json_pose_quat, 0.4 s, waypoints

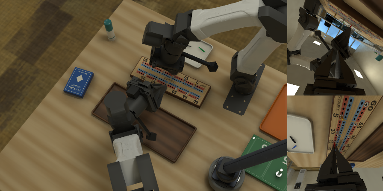R 270 -233 825, 29 10 -95, -33 94 0, 3. L 260 -132 903, -16 -98 -13, 94 -11 -31, 13. Camera -51 372 2055, 27 -36 -89, -89 -45 -9
{"right": {"position": [0.270, -0.233, 0.825], "rotation": [0.155, -0.166, 0.973, 0.025], "gripper": 0.003}, "left": {"position": [0.260, -0.132, 0.903], "rotation": [0.341, 0.488, 0.573, -0.563], "gripper": 0.013}}

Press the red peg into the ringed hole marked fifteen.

{"right": {"position": [0.270, -0.233, 0.817], "gripper": 0.000}}
